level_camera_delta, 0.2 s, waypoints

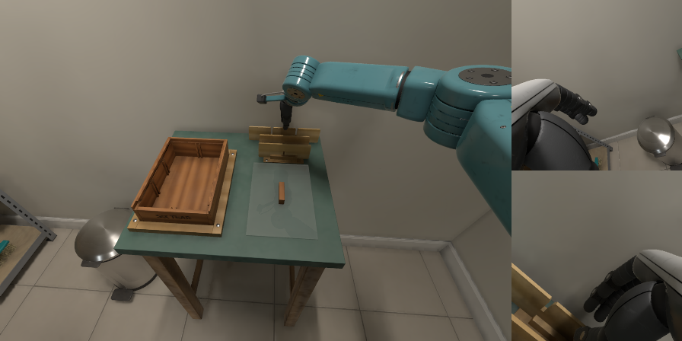R 90 400 594, 1 100 7, 6 -7 100, 18, tips 15 30 124, 21 63 126, 4 63 125. L -448 9 90, 0 100 0, 35 0 -94, 96, tips 15 12 123, 21 -106 124, 4 -106 125. Base. Head -20 46. Camera 480, 0 72 70, 100 0 0

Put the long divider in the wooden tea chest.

R500502503500500500501t500500500i500500500m500500500 B500500500 E500500
